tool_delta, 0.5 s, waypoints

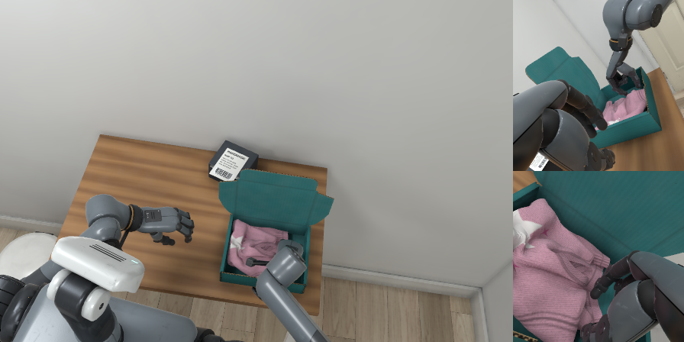R 167 1280 612, -1 100 -6, 28 6 96, 19, tips 17 22 124, 26 71 125, 6 44 75, -13 40 66. L -111 1171 627, 33 94 7, -91 34 -22, 25, tips 17 -26 124, 25 -67 125, 6 -68 125, -14 -68 121. Base. Camera 1323, 6 81 59, 100 -8 0

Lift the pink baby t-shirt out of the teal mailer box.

R500500514499500500501t500500500i500500500m500500500r500500501 L500500500500500500501t500500500i501499500m500500500r500500500 B500500500
